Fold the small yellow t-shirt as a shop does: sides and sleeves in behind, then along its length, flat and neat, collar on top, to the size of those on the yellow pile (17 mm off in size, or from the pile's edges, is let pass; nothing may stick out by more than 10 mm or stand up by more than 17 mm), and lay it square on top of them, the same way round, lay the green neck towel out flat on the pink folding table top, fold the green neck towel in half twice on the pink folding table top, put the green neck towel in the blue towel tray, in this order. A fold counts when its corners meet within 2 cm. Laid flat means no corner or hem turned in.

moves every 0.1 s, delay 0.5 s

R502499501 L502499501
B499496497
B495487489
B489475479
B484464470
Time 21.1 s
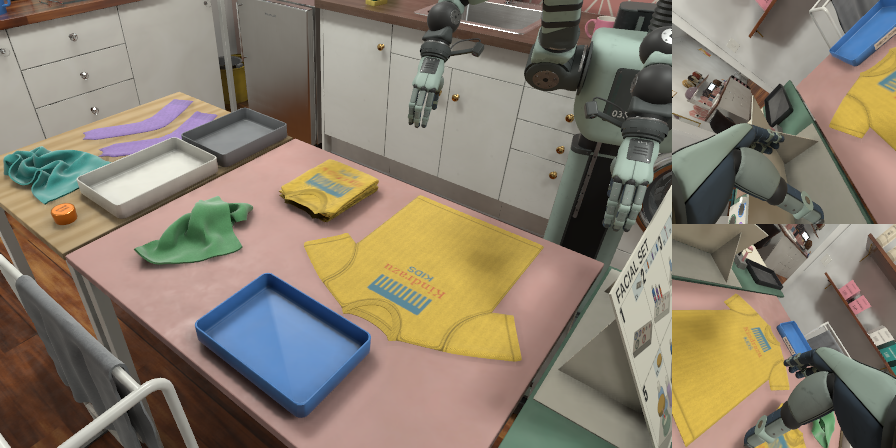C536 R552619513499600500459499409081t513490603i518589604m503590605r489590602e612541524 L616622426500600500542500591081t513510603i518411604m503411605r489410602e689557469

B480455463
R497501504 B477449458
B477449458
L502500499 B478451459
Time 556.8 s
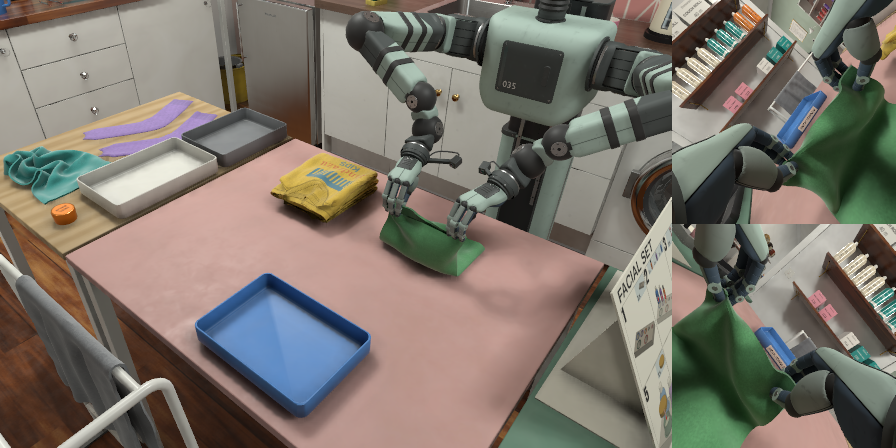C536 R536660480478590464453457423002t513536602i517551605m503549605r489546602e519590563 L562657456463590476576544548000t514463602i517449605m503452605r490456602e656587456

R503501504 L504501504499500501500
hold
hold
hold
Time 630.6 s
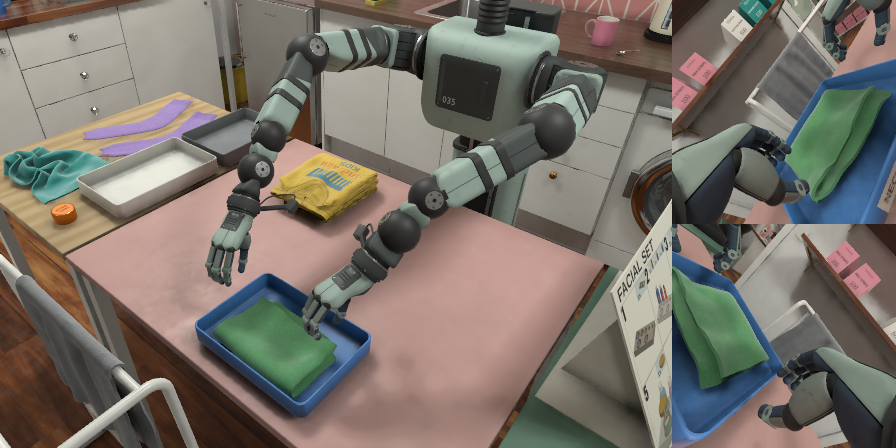C536 R451664434491597478463476410040t513513604i518566605m504566605r490566602e486591528 L495663400480597488583523551038t513486605i518436605m503435605r489435602e587595443

R491499508500499500500
R495500505
hold
hold
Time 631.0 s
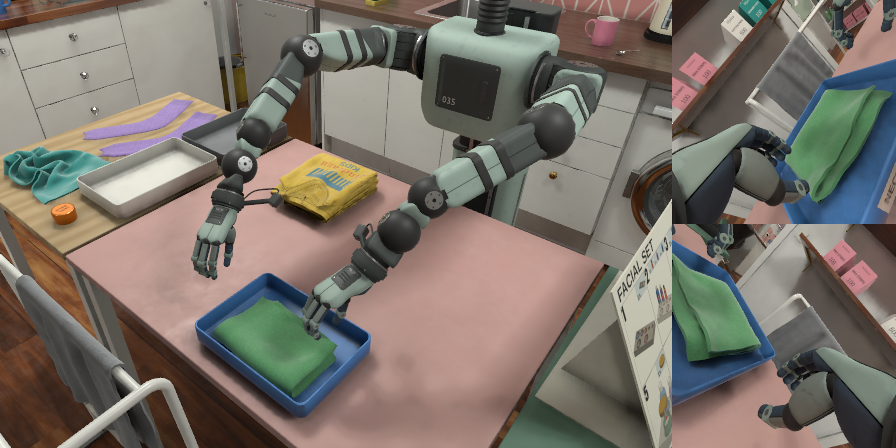C536 R443664440492597477466476409040t513513604i518566605m504566605r490566602e483593532 L495663400480597488583523551038t513486605i518436605m503435605r489435602e587595443

hold
hold
hold
R503498500
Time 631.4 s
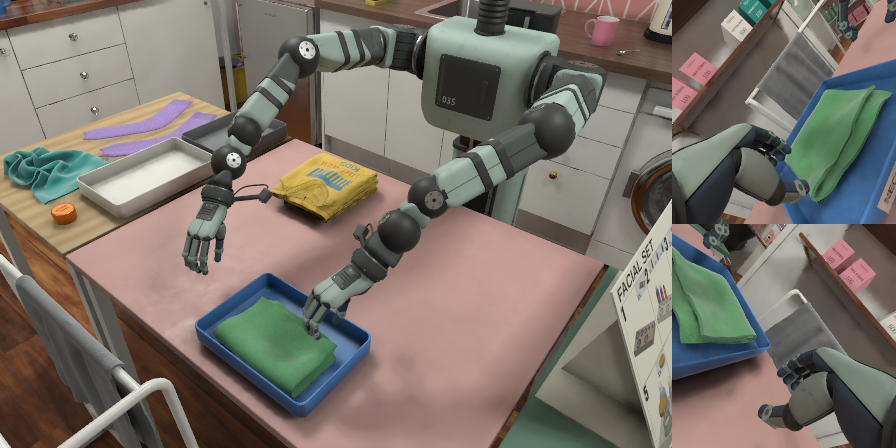C536 R439664442492597477467476409040t513513604i518566605m504566605r490566602e482594533 L495663400480597488583523551038t513486605i518436605m503435605r489435602e587595443

hold
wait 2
R506498498500501500500t500499500i500501500m500501500r500501500
R511497494500503500500t500498500i500502500r500502500
R514496491501504500500
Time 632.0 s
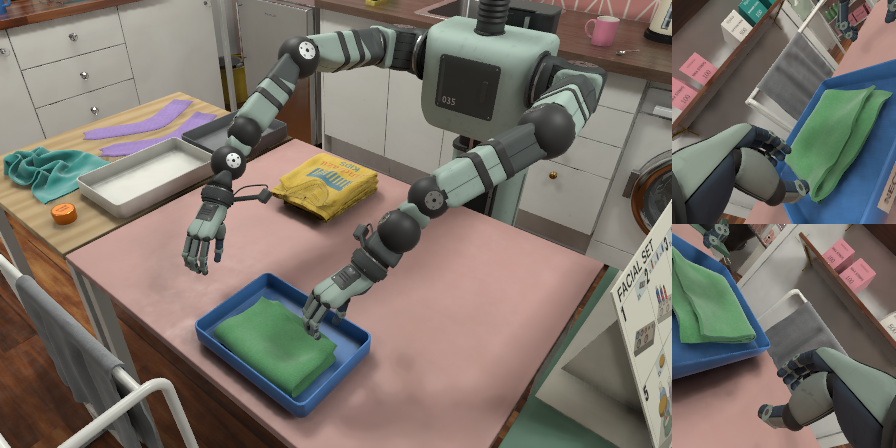C536 R439664442492597477467476409040t513513604i518566605m504566605r490566602e482594533 L495663400480597488583523551038t513486605i518436605m503435605r489435602e587595443

R515496490501504500500m500501500
R516497490501505500500t500499500i500501500m500502500r500501500
R516498491501505500500t500499500i500501500r500502500e508501490
R517498490501505500500t500498500i500502500m500502500e508503491
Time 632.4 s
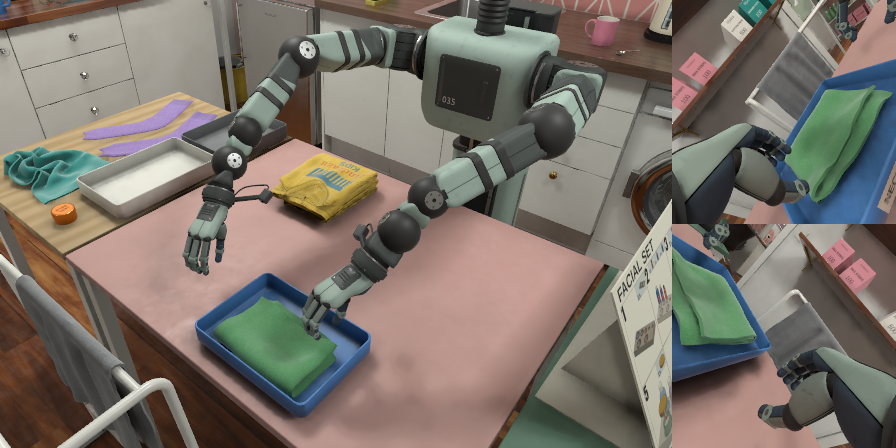C536 R440664441492597477467476409040t513513604i518566605m504566605r490566602e482593533 L495663400480597488583523551038t513486605i518436605m503435605r489435602e587595443

R518499490501505500500e510503488
R518499490501504500500t500498500i500502500m500502500r500502500e512502486 Le499507500
R518498490501504500500
R519499489501504500500t500498500i500502500m500502500r500502500
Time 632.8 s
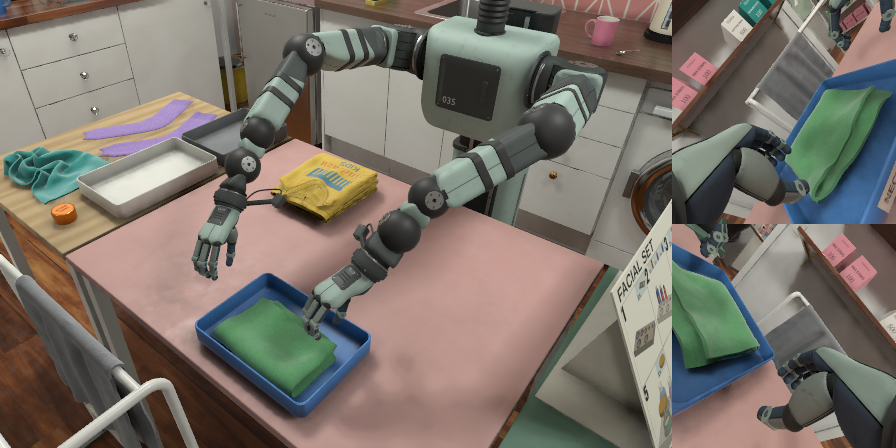C536 R447663436491597479460478411044t513511604i518568605m503568605r490568602e486591528 L495663400480597488583523551038t513486605i518436605m503435605r489435602e587594443

R520500489500504500500i500501500
R521503490500504500500t500497500i500502500m500502500r500502500
R521505491501504499500t500499500i500501500r500501500
R518506492501503500500t500497500i500503500m500502500r500502500
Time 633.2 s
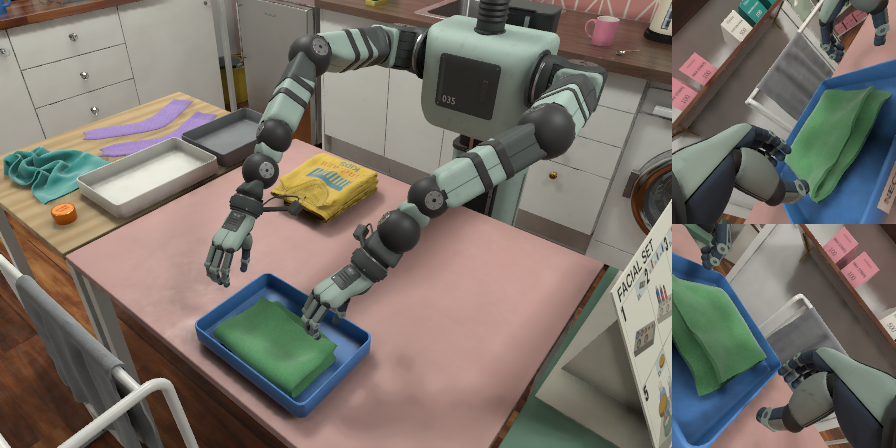C536 R453663432490598481454479414047t512510604i518569605m503569605r490570602e489591525 L495663400480597488583523550038t513486605i518436605m503435605r489435602e587595443

R514507495501502500500t500499500i500501500
R509508498t500498500i500502500m500502500r500502500
R504509501
R502509502499500501500
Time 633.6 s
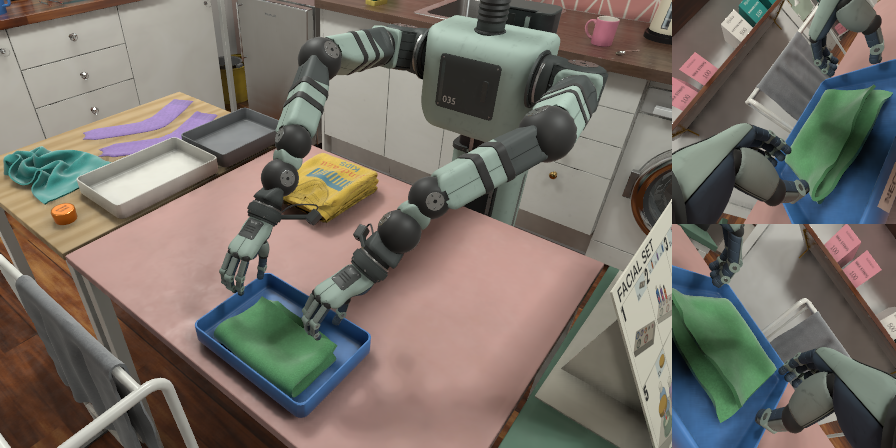C536 R463664426490598483448480417051t512507604i518571605m503571605r489572602e496592518 L495663400480597488583523551038t513486605i518436605m503435605r489435602e587595443

R501509503
R501509503
R501508502499500500500
R501507501
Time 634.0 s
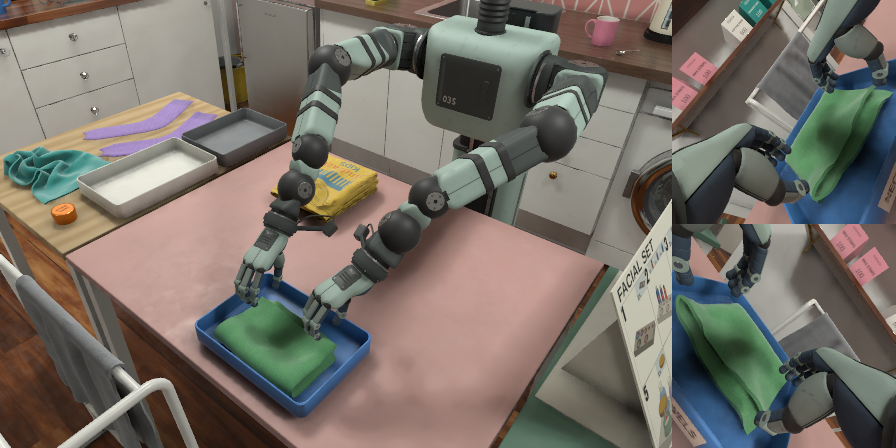C536 R468668424490598484446481418055t512506604i518573605m503573605r489574602e499594515 L495663400480597488583523551038t513486605i518436605m503435605r489435602e587595443

R500507502
R500506502
R501504502
R501504502
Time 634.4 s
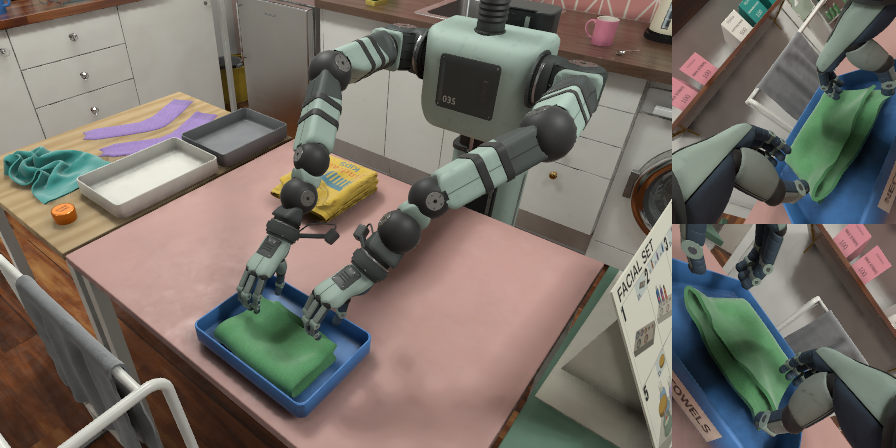C536 R468672424489598484446480418056t512505604i518574605m503574605r489574602e499597515 L495663400480597488583523551038t513486605i518436605m503435605r489435602e587595443

R501504501
R501503501
R501502502
R501501502
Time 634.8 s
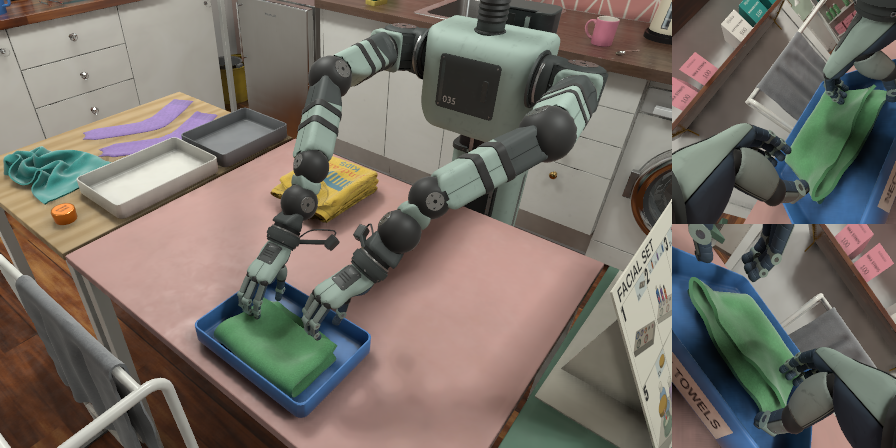C536 R468675424489598483446480418056t512505604i518574605m503574605r489574602e499599515 L495663400480597488583523551038t513486605i518436605m503435605r489435602e587595443

hold
Ri500501500
Rm500500501
hold
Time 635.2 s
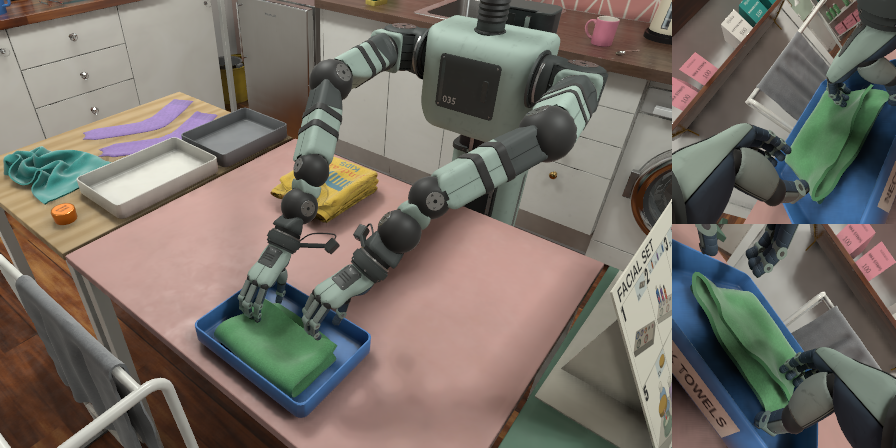C536 R468677424489598483446480418056t512505604i518574605m503574605r489574602e499600514 L495663400480597488583523551038t513486605i518436605m503435605r489435602e587595443

R501500501499500501500
R501500500497500502500t500501500i500499500m500499500r500499500
R501501500496500502500i500498500m500498500
R501501501497500502500m500499500
R500502501497500503500i500499500r500497500
R500502501496500503500t501507500i500497500m500498499r500494500
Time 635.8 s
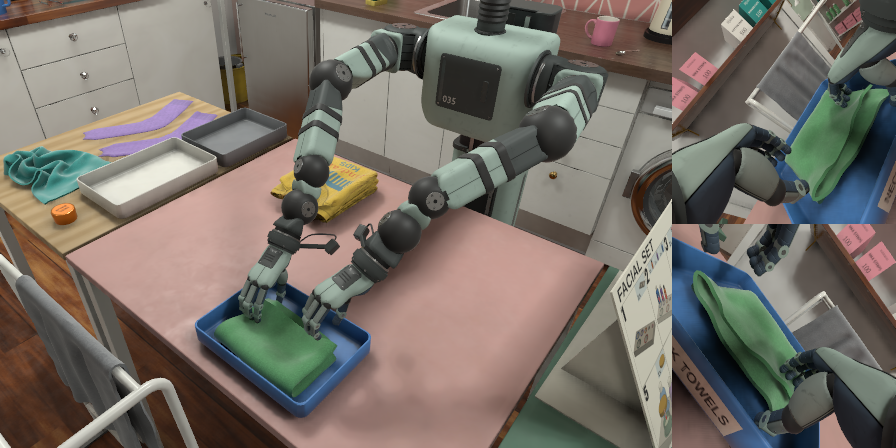C536 R468677424489598483446479418057t512505604i518574605m503574606r489574602e499601514 L495663400480597488583523551038t513486605i518436605m503435605r489435602e587595443

R500502501496500503500t501512500i500494500m500497499
R499502500496500502500t501517499i500491500m500495499
R499502501497500502500t501515499i500491500m500494500r500496500
R500500502497500502500t501512498i500491499m500493500r500495500
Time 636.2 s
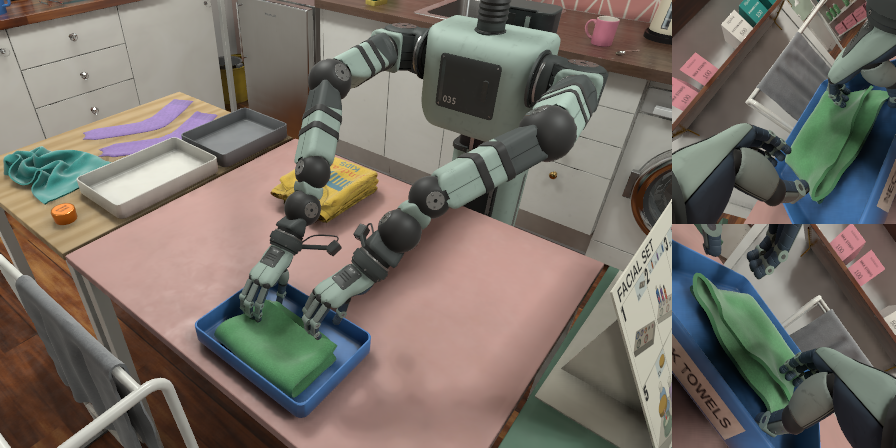C536 R468677423485596477447472420056t512505604i518573605m503573606r489573602e498601515 L495662400480597488583524551038t513486605i518436605m503435605r489435602e587595443

R501497502t501509498i500492499m500493500r500493500
R500496502499500501500t500508498i500492498m500493499r500493500
R500497502t500506499i500493499m500494499r500494500
R500497501499500500500t500505499i500494499m500495499r500495500
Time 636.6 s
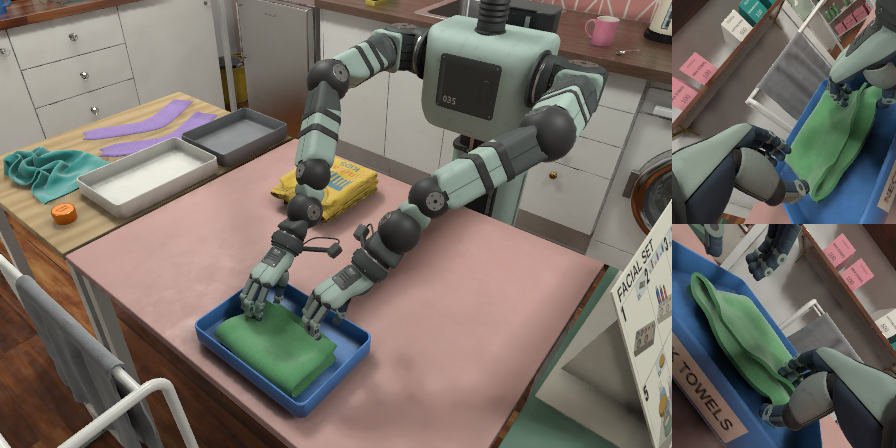C536 R468677423482595473448468421039t513517604i518567605m503569605r489568602e497601515 L495663400480597488583523551038t513486605i518436605m503435605r489435602e587596443

R500497501m500496500r500496500
R501497502t500504499i500496499m500496500r500496500
R501497502r500497500
R501497501t500504500i500496500m500497500r500497500
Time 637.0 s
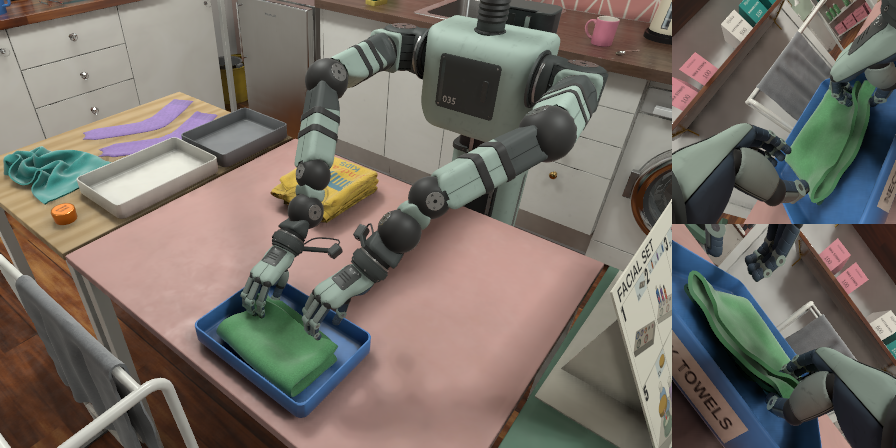C536 R468677423480594471449465422019t514528602i518558604m503561604r489560602e497600516 L495663400480597488583523551038t513486605i518436605m503435605r489435602e587595443

R500497501501500500500m500497500
Rt500505499i500495499r500498500
Ri499494499m500496500r500497500
Rt500506498m500496499r500497500
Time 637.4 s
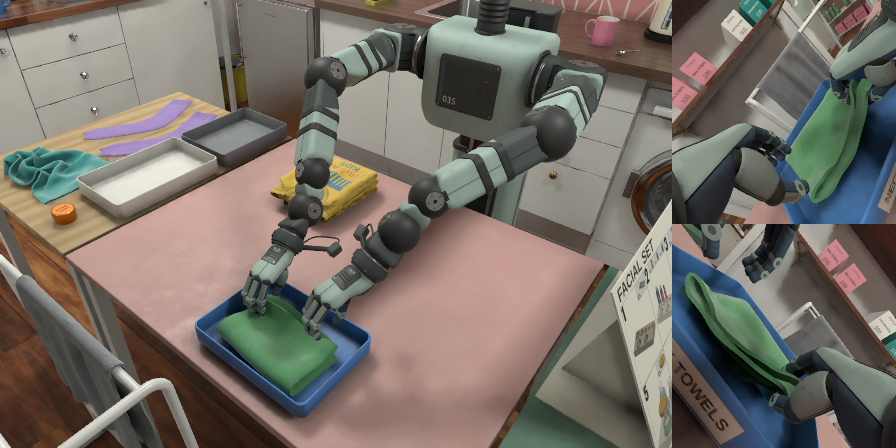C536 R468676423481593470448464422011t514531601i518554604m503556604r489555602e496600516 L495663400480597488583523551038t513486605i518436605m503435605r489435602e587595443

hold
Rt500507498i500494498m500497499r500498500
R501498502m500497499r500498500
Ri500494498
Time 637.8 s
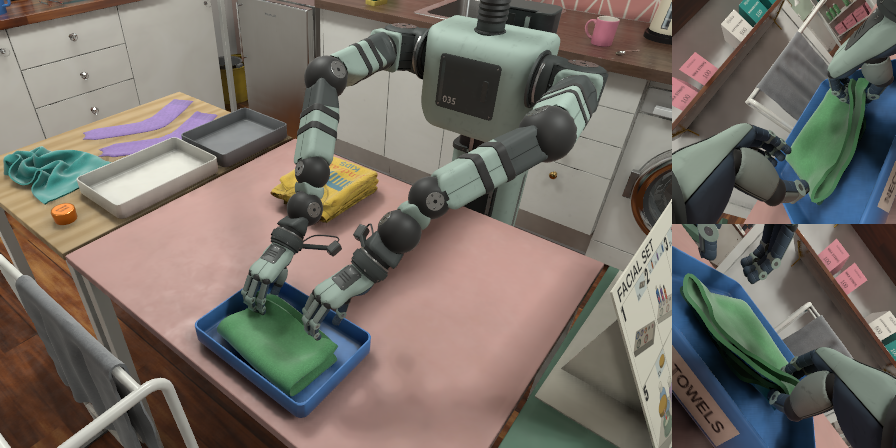C536 R467675423481594471448465422009t514532602i518553604m503554605r489552602e497599516 L495663400480597488583523551038t513486605i518436605m503435605r489435602e587595443

R501499502499500500500
R501499502499500501500i500493498
hold
Rm500497499
hold
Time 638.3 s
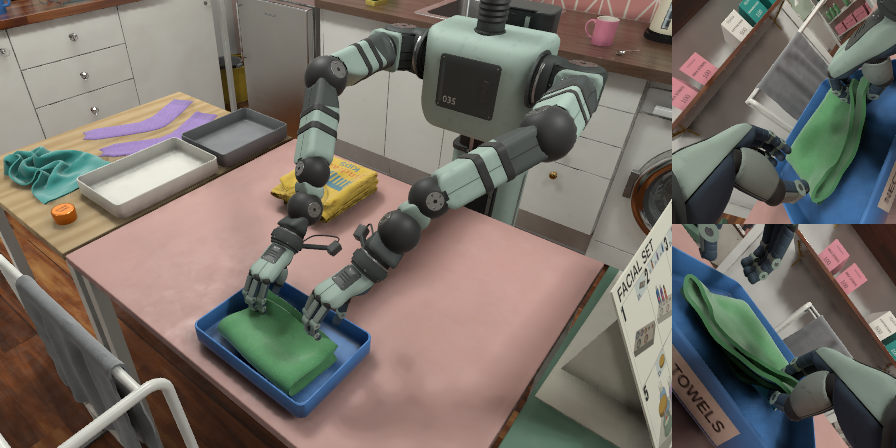C536 R467675423481594471448465422008t513532602i517552605m503553604r489550602e496599516 L495663400480597488583523551038t513486605i518436605m503435605r489435602e587595443

Rt500508497r500499500
hold
hold
hold
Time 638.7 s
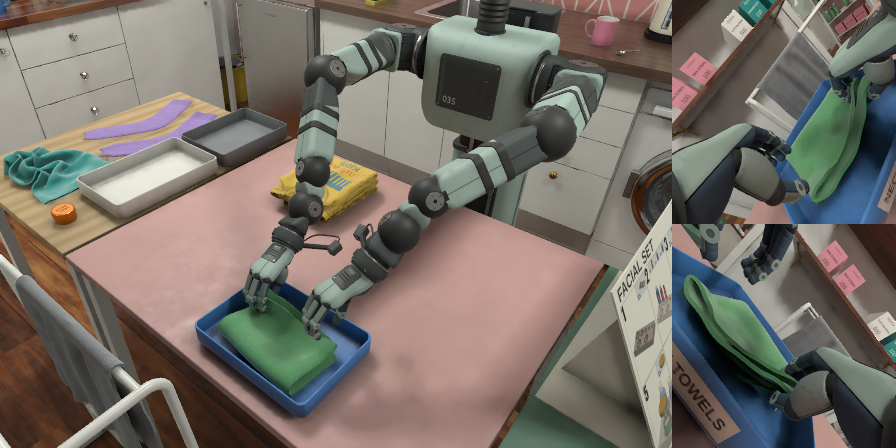C536 R468675424480593470449464422008t513532603i518552605m503553604r489549602e496599517 L495663400480597488583523551038t513486605i518436605m503435605r489435602e587595443

hold
R500499501
hold
R500500502
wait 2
R501498501501500499500
R501498501503500497500
R501499501505500496500
R501499501506500496500
R501499501507500496500m501497499
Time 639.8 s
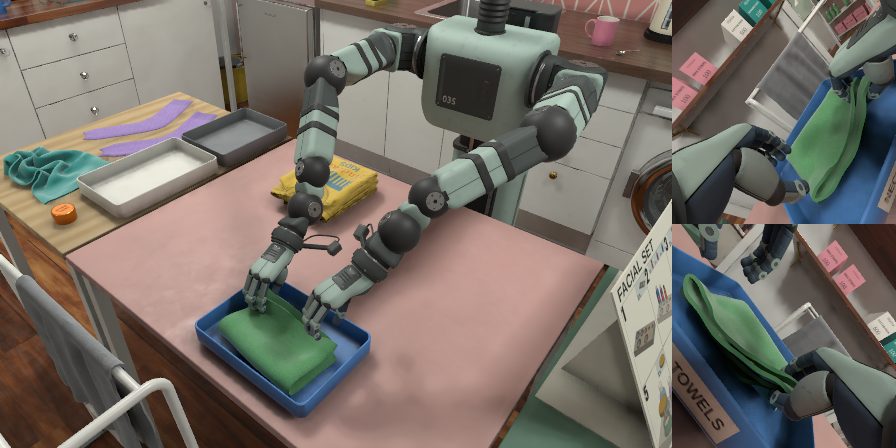C536 R467675424480593470449464422008t513532602i518552605m503553605r489549603e496599517 L495663400480597488583523551038t513486605i518436605m503435605r489435602e587595443

R501499501508500495500
R501499502508500495500t500505499i500495499m500498500r500501500
R501499502507500495500t499497501i499500500m500501500r500504500
R501499502507500495500t499493502i500503501m500503501r500506500
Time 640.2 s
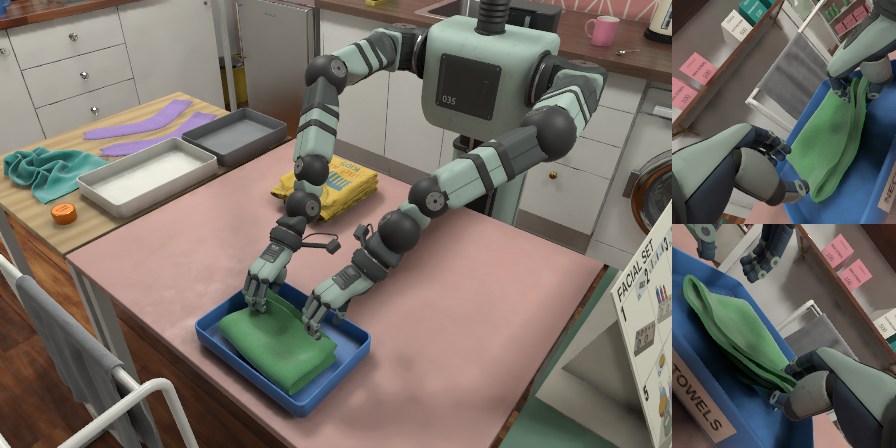C536 R467675424483595474447469421008t513532602i518552605m503552604r489549603e497599516 L495663400480597488583523551038t513486605i518436605m503435605r489435602e587595443

R501499502506500496500t499493501m500502500
R501499501506500497500t499492501i501505501m500504501r500505500
R501499502505500497500t500495500i500504500m500504500
Rt500498500i500504500
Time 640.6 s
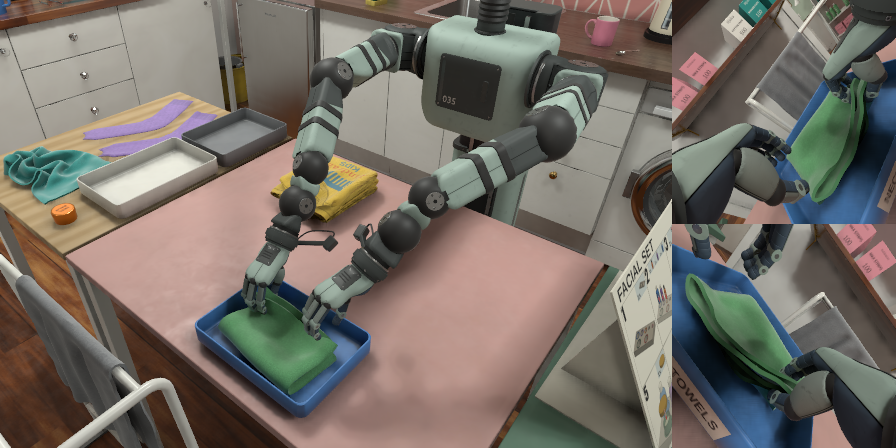C536 R468675424491599487446484418008t514531603i518552605m503552605r489549603e501600513 L495663400480597488583523551038t513486605i518436605m503435605r489435602e587595443

hold
Rm500502501
R501499503m500501501
hold
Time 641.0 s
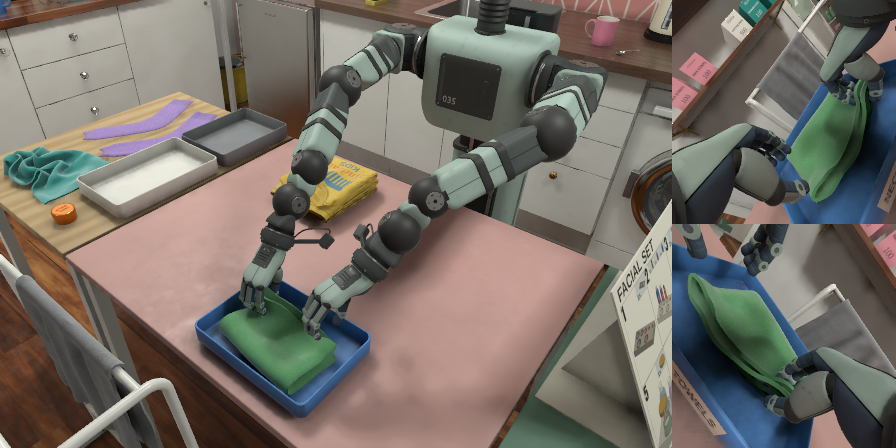C536 R468675424497600495445494417018t512524604i518554606m503554605r489555603e505603510 L495663400480597488583523551038t513486605i518436605m503435605r489435602e587595443

hold
Ri500499500
R502499504m500499500
hold
hold
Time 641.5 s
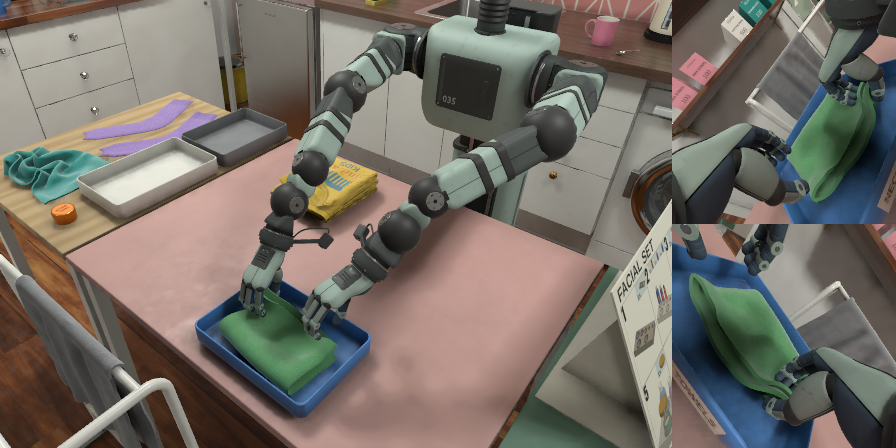C536 R468675424498600497445497417023t512522605i518558605m503558606r489557603e507605509 L495663400480597488583523551038t513486605i518436605m503435605r489435602e587595443

hold
R501500503t500499500i500501500m500501500r500501500
hold
Rt500498500i500502500m499502500r500502500
Ri500502500
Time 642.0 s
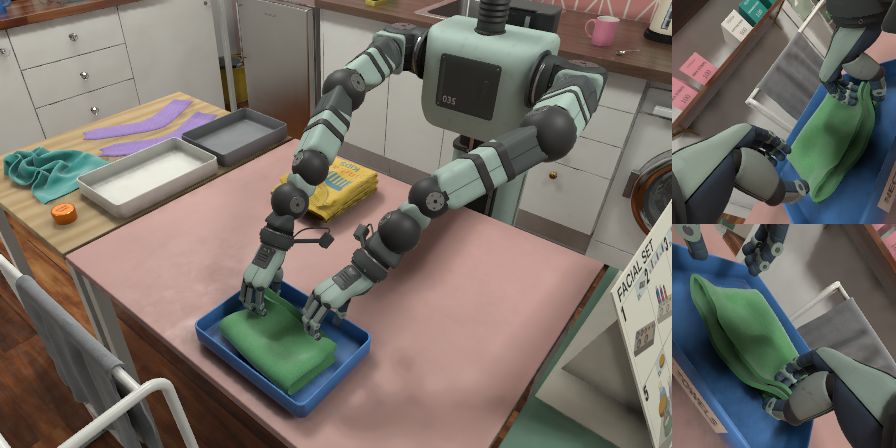C536 R468675424498600497445497417023t512521605i518557605m503557605r489557603e506604510 L495663400480597488583523551038t513486605i518436605m503435605r489435602e587595443

Rt500497500i500504500m500504500r500503500
R501500503i500504500m500504500
hold
Ri500503500
Rt500498500i500504500m500503500r500502500
Rm500503500
Rt500497500i500505500m500505500r500504499
R501500503
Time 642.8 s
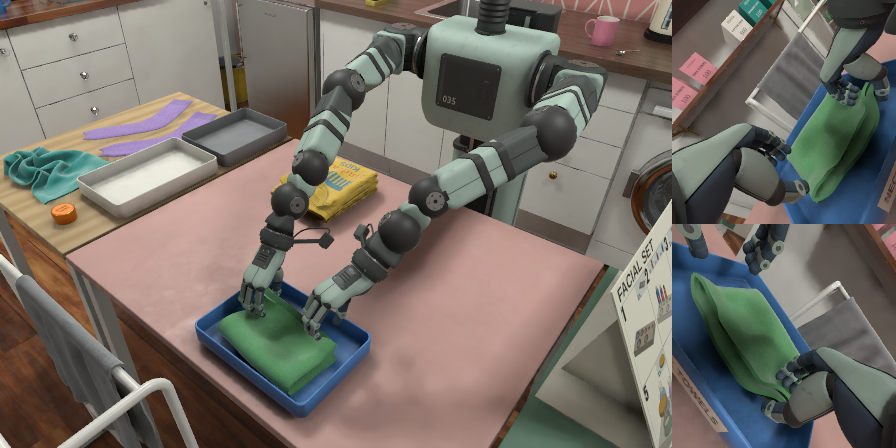C536 R468675424498600497445497417031t512518605i518561605m503562605r489561603e506604510 L495663400480597488583523551038t513486605i518436605m503435605r489435602e587595443

Rt500496500i500505500m501505500r500504500
Rr500502500
Rt501496500i501504500m501504500r500503500
R501500503m500503500
Rt500497500i500503500m500503500r500502500
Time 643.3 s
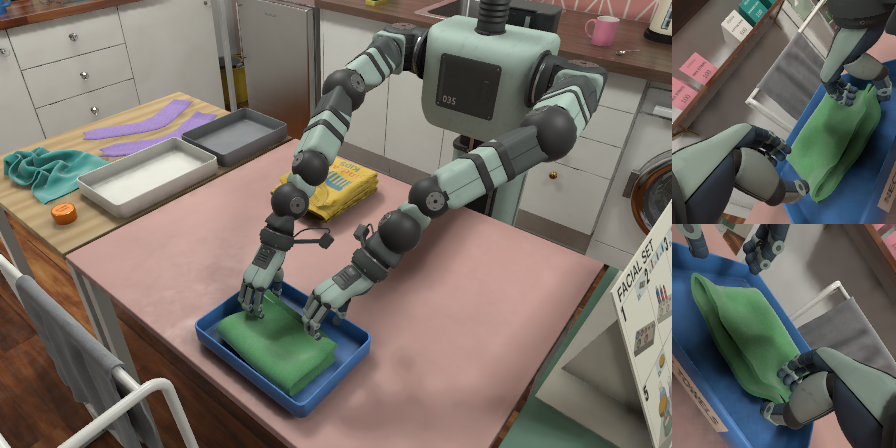C536 R468676424498600497445497417036t512516605i518565605m503565605r489564602e506604510 L495663400480597488583523551038t513486605i518436605m503435605r489435602e587595443

hold
Rt500499500
Ri500501500
Ri500499500m499500501
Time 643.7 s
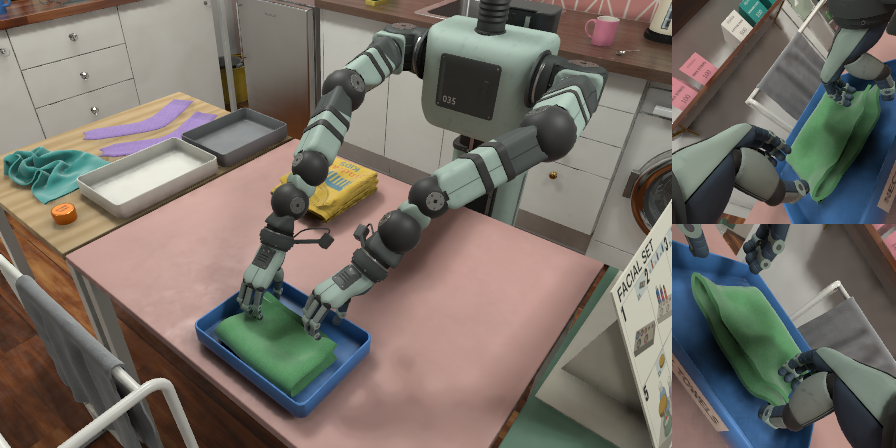C536 R468676425498600497445497417044t512512605i518569605m504569605r489567602e506604510 L495663400480597488583523551038t513486605i518436605m503435605r489435602e587595443

Rt500502500m499501501r500499500
Rt500507499i500496500m500499500r500497500
Rt501512499i500494500m500497500r500496500
Ri500493500
R502500503t500506500m500497500r500496500
Rt500501500m500497500r500496500
Ri500497500m500497500r500495500
hold
Rt500499500r500497500
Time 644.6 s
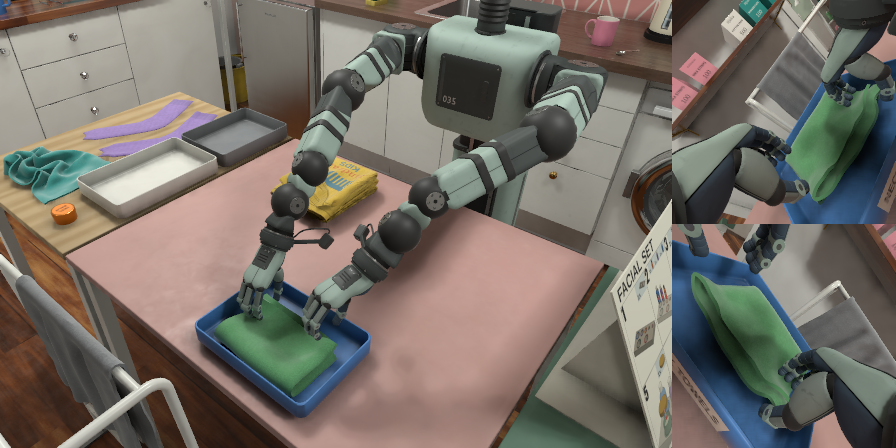C536 R468676424498600497445496417040t513516604i518568605m503569605r489566602e506604510 L495663400480597488583523551038t513486605i518436605m503435605r489435602e587595443

Rm500499500
Rt499498500
Rr500499500
hold
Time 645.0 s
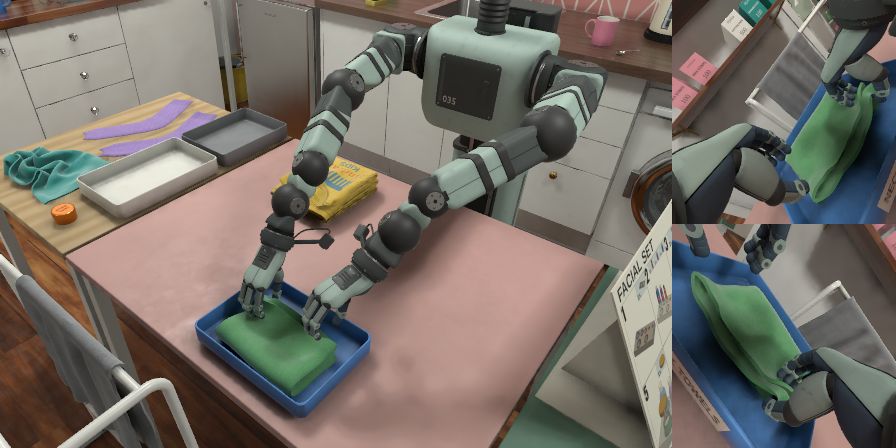C536 R468676425498600497445496417031t513521604i518564605m503565605r489562602e506604510 L495663400480597488583523551038t513486605i518436605m503435605r489435602e587595443

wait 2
Rt500499500i500501500
R502499504t500498501r500502500
R502499504501500499500t500494501i500503500m500503500r500507500
R502499504t500496500i500501500m500501500r500506500
R502499504502501499500t500496500i500503500m500502500r500506500
R501498504502501499500m500502500
R501498503502500499500i500503500
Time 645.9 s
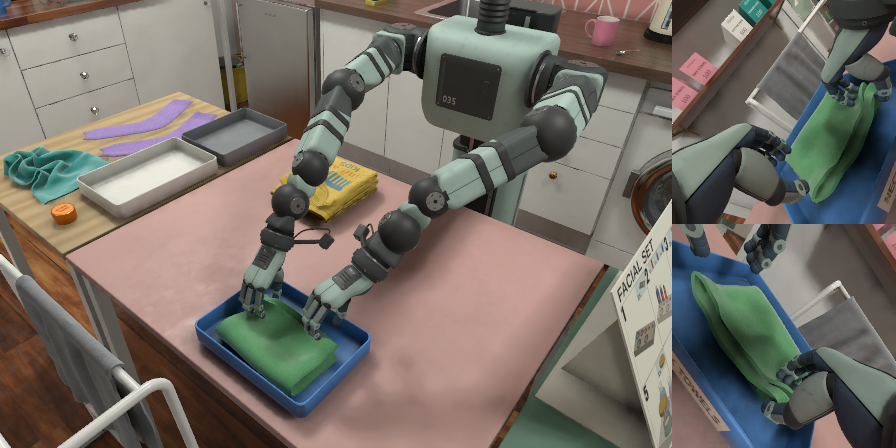C536 R468676425498600497445497417032t512519604i518563605m503564605r489559602e506604510 L495663400480597488583523551038t513486605i518436605m503435605r489435602e587595443

R500497503502500498500
R500497503503500498500m500500501
R500493502503500498500t500499500m500500501r500501500
R501490501502500498500
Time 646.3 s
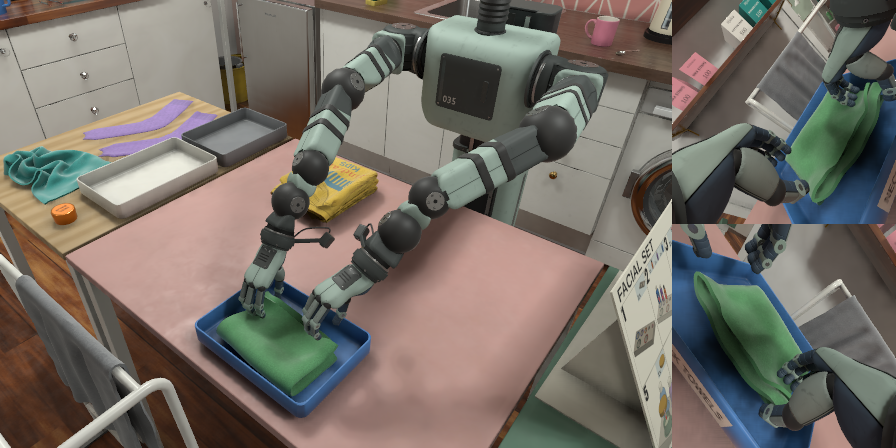C536 R469676425500600499444499417040t512514604i518566605m503566605r489565602e507604509 L495663400480597488583523551038t513486605i518436605m503435605r489435602e587595443

R501488501502500499500
R500488502i500499500
R499488502499500500500t500501500i500498500m500499499r500499500e497492500
R498489500497500501500e495490501
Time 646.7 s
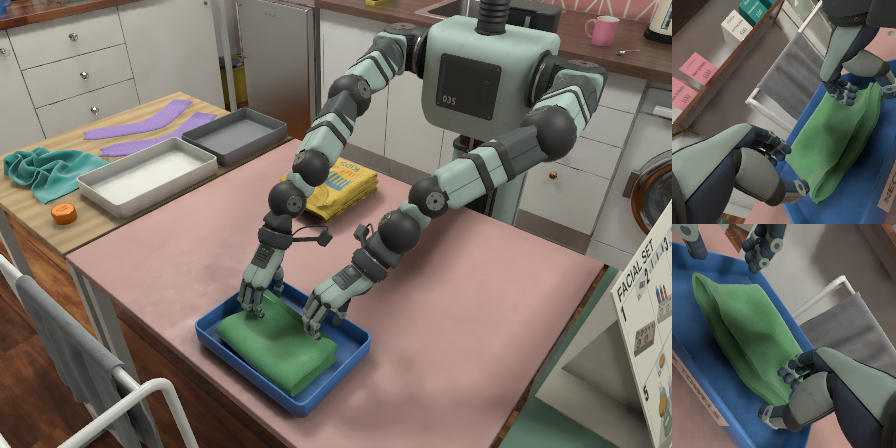C536 R468675425502600503444503417042t512513604i518567605m503568605r489566602e510608508 L495663400480597488583523551038t513486605i518436605m503435605r489435602e587595443

R497489499497500502500m500498500e496492501
R497489499497500503500t501504500i500498500m500499500r500496500e497491500
R498490500497500502500t501508499i500496500m500498500r500498500e497493501
R500494502497500501500t501500500i500499500m500499500r501500500e498498500
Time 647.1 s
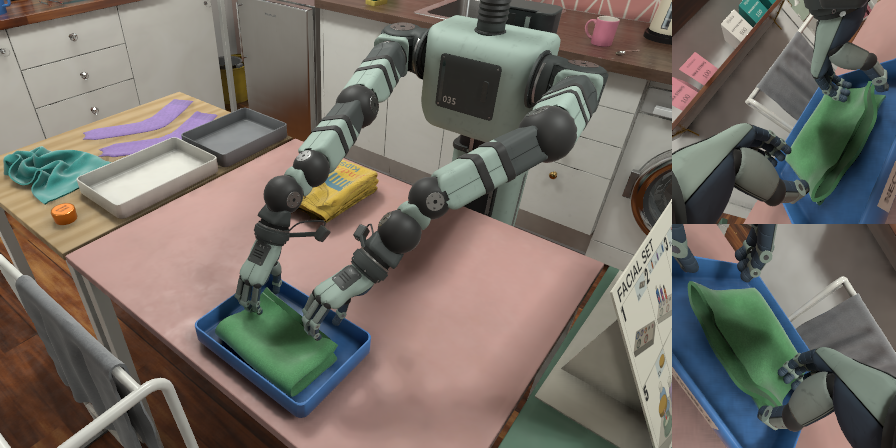C536 R468670424504600506445507417043t512512604i518568605m503567606r489567602e512610507 L495663400480597488583523551038t513486605i518436605m503435605r489435602e587595443

Rt500498500r500502500e499501500
Ri500502500
Ri500501500
hold
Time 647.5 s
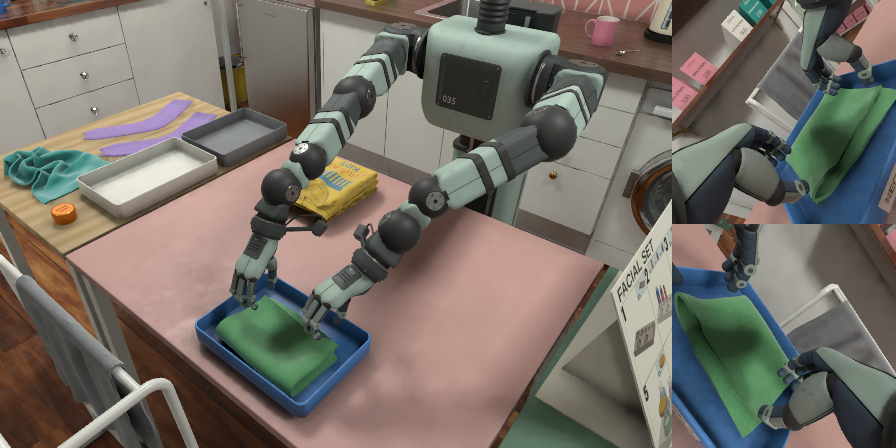C536 R466666422501600502445502417039t513514605i518565605m503566605r489565602e511605507 L495663400480597488583523551038t513486605i518436605m503435605r489435602e587595443

hold
hold
R502499504
hold
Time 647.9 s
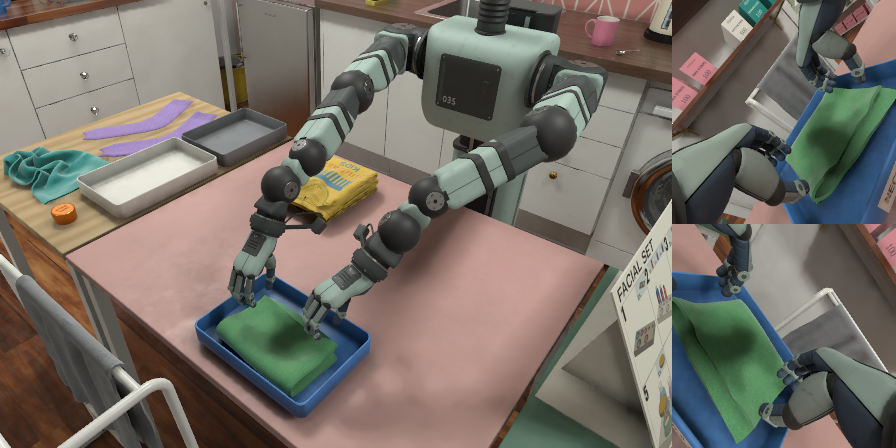C536 R466665422500600500445500417039t513514604i518565605m503565605r489566602e510604508 L495663400480597488583523551038t513486605i518436605m503435605r489435602e587595443

hold
R495499510499498501500
R488499515497497502500
R483497518496496503500 L500499502499500500500
R482498519495494503500m500501500
R480498519494493502500
R478498520494494502500
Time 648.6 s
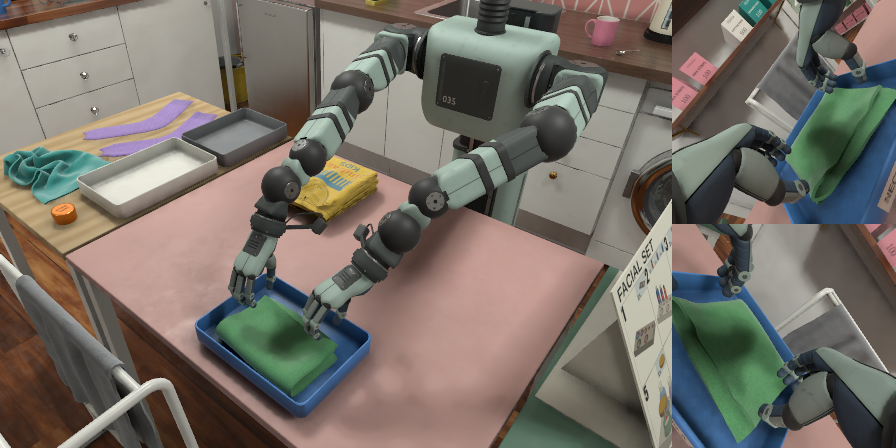C536 R466665422500600500445500417039t513514604i518565605m503565605r489566602e510604508 L495663400480597488583523551038t513486605i518436605m503435605r489435602e587595443

R477498520495494503500
R478499520495494503500
R479499520494494502500
R480498518494494502500
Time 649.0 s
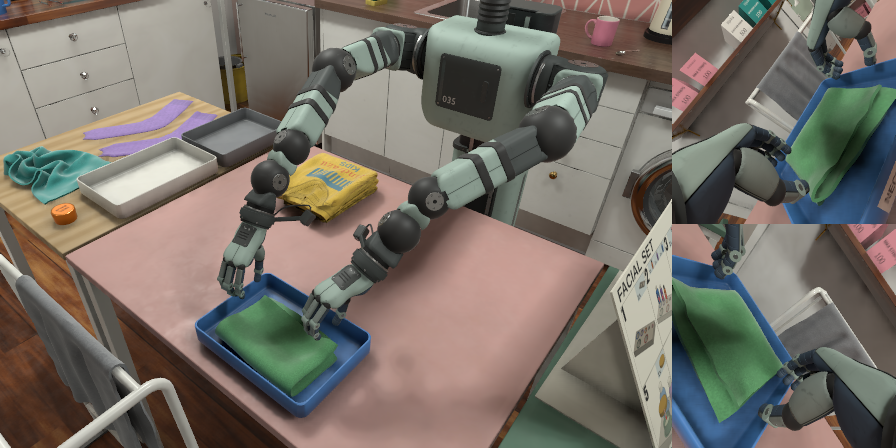C536 R459665428496600494450493413039t513514604i518565605m503565605r489566602e499593515 L495663400480597487583524550038t513486605i518436605m503435605r489435602e587595443

R482498516495495502500
R486499513496496501500
R493500508
hold
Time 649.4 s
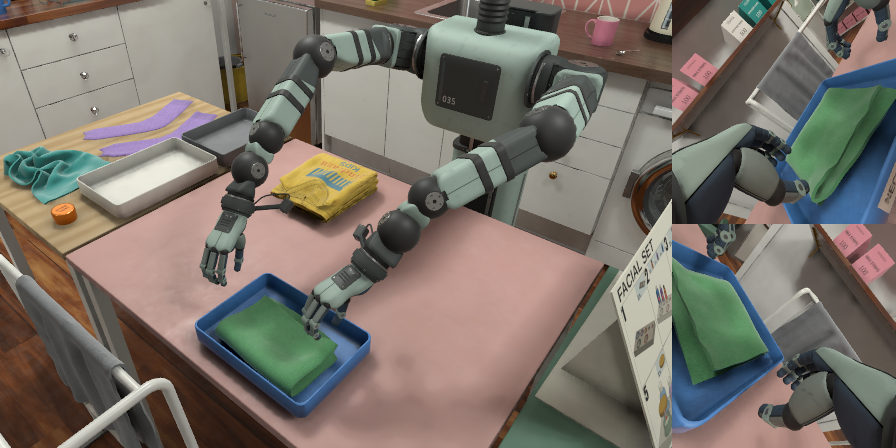C536 R448665436493599485459484410039t513514604i518565605m503566605r489566602e490590524 L495663400480597487583524550038t513486605i518436605m503435605r489435602e587595443

R502499501
hold
hold
R501499501
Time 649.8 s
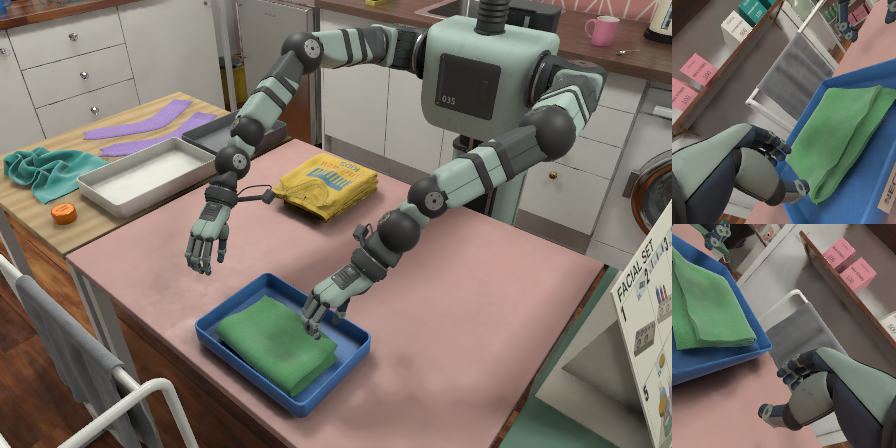C536 R440664442492597477467476409039t513514604i518565605m503566605r489566602e483591531 L495663400480597487583524550038t513486605i518436605m503435605r489435602e587595443

R505499499501501500500
R512499495502503500500
R518498492502505500500t500499500
R520498491502507500500
